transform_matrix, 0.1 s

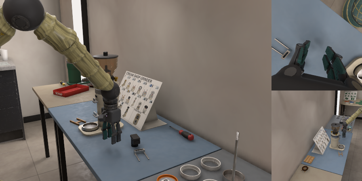R 719 -403 71, 0 3 -100, -31 95 3, 52. Base. Camera 340 -1403 594, 44 86 -27, 89 -46 -1
matrix: -0.952 -0.306 0.001 0.719 -0.306 0.952 0.027 -0.403 -0.009 0.025 -1.000 0.071; gripper: 0.052
base: 0.000 0.000 0.000

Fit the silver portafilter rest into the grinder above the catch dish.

matrix: -0.800 -0.601 0.003 0.744 -0.600 0.799 0.021 -0.445 -0.016 0.015 -1.000 0.067; gripper: 0.054
